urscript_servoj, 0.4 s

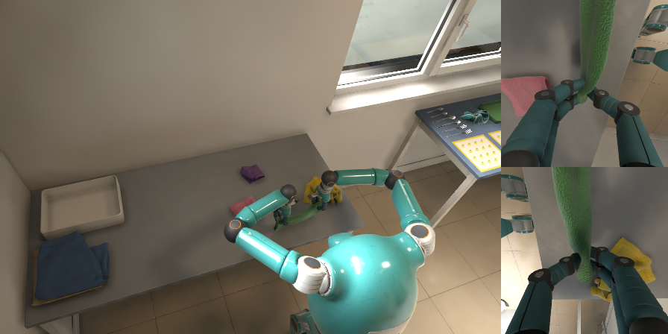R joints 82 41 -71 101 81 -89 70, 437 -65 115, 4 -1 -100, 99 11 4, 1, tips 0 -12 146, 12 6 147, -12 6 147. L joints 74 55 -65 113 -100 90 -102, 414 153 116, 5 2 -100, -99 -10 -5, 0, tips 0 11 145, 12 -6 147, -12 -5 147. Torso joints 486. Base. Camera -375 673 1567, 60 -26 -76, -32 -94 7
servoj([1.4376, 0.7101, -1.2351, 1.7621, 1.4098, -1.5460, 1.2239]) # right
rq_move(252) # right
set_thumb([0.000, -0.012, 0.146]) # right
set_index([0.012, 0.006, 0.147]) # right
set_middle([-0.012, 0.006, 0.147]) # right
servoj([1.2927, 0.9530, -1.1309, 1.9698, -1.7508, 1.5793, -1.7765]) # left
rq_move(255) # left
set_thumb([0.000, 0.011, 0.145]) # left
set_index([0.012, -0.006, 0.147]) # left
set_middle([-0.012, -0.005, 0.147]) # left
set_torso([0.486])
set_base([0.000, 0.000, 0.0000])

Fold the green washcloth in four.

servoj([1.5175, 0.7186, -1.1791, 1.7161, 1.4639, -1.6113, 1.2428]) # right
rq_move(255) # right
set_thumb([0.000, 0.019, 0.127]) # right
set_index([0.012, -0.018, 0.133]) # right
set_middle([-0.012, -0.018, 0.133]) # right
servoj([1.3863, 0.9553, -1.0842, 1.8826, -1.6845, 1.6273, -1.8932]) # left
set_thumb([0.000, -0.019, 0.127]) # left
set_index([0.012, 0.018, 0.133]) # left
set_middle([-0.012, 0.019, 0.133]) # left
